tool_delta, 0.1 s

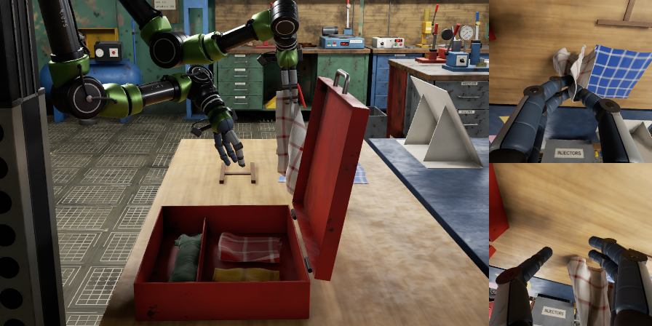R -26 410 1508, 34 94 0, -41 15 90, 55, tips 0 -37 145, 12 35 146, -12 35 147. L 131 259 1629, 10 99 0, 4 0 100, 0, tips 0 6 145, 12 -4 147, -12 -2 147. Base. Camera 545, 0 27 96, 100 0 0

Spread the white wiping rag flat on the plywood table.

R497499491500500500501t500500500i500500500m500500500 L499501490t500483492i500513493m500514493 B500500500
